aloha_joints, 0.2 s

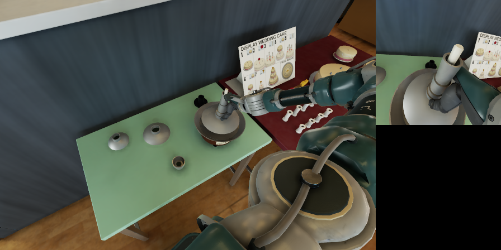R joints 73 95 -120 98 5 -14 126, 403 -513 156, 24 27 -93, 76 -65 1, 47, tips 16 14 124, 24 76 125, 7 76 125, -10 42 56, -22 42 51. Torso joints 812. Base. Head -41 54. Camera 107 -55 784, 44 -38 -81, -65 -76 0
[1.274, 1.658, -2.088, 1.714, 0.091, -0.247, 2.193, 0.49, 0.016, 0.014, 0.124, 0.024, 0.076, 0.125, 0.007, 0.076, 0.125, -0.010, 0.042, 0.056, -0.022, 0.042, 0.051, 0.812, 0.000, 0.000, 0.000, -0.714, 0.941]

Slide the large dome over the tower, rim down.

[1.289, 1.648, -2.116, 1.703, 0.040, -0.246, 2.248, 0.34, 0.018, 0.035, 0.121, 0.023, 0.065, 0.123, 0.007, 0.066, 0.123, -0.010, 0.042, 0.057, -0.021, 0.042, 0.051, 0.812, 0.000, 0.000, 0.000, -0.713, 0.941]
